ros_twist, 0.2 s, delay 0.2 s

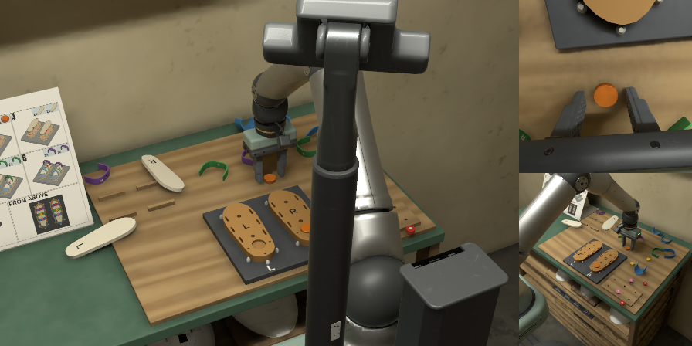R 623 -102 31, 0 0 -100, 1 100 0, 44. Base. Camera -688 532 1141, 72 -33 -61, -42 -91 -1

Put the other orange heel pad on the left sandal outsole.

twist: {linear: {x: 0.000, y: -0.001, z: -0.003}, angular: {x: -0.03, y: -0.03, z: 0.00}}
gripper: {position: 0.004}
cmd_vel: {linear: {x: 0.000, y: 0.000}, angular: {z: 0.00}}
